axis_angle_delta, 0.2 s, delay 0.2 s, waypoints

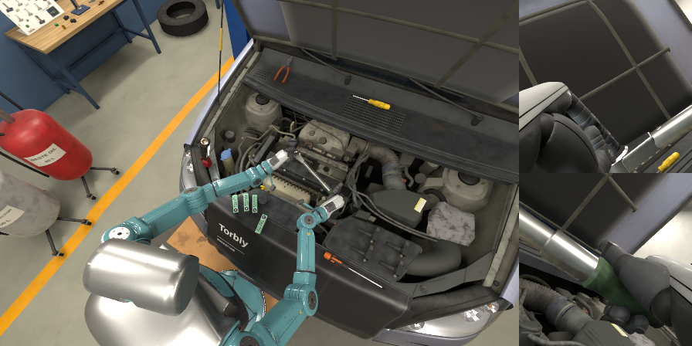R 714 -237 972, 70 -13 -70, 58 -48 66, 0, tips 65 98 76, 21 34 74, 4 36 70. L 754 24 1061, 86 -34 -38, -34 18 -92, 0, tips 21 -44 80, 17 -48 125, 6 -43 75. Base. Camera 200 -247 2006, 35 33 -88, 59 -81 -7

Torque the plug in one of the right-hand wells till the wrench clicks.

right position: -1.7 0.4 -0.7; rotation: -0.27 -0.30 -0.92 9.4; thumb: 0.0 -0.2 0.4; index: 0.1 0.1 -1.1; middle: 0.2 0.3 -1.5
left position: 0.0 0.6 -1.6; rotation: 0.56 0.81 0.19 1.1; thumb: 0.0 -0.1 0.1; index: 0.3 1.4 -0.6; middle: 0.0 0.0 0.0
base: 0.0 0.0 0.0
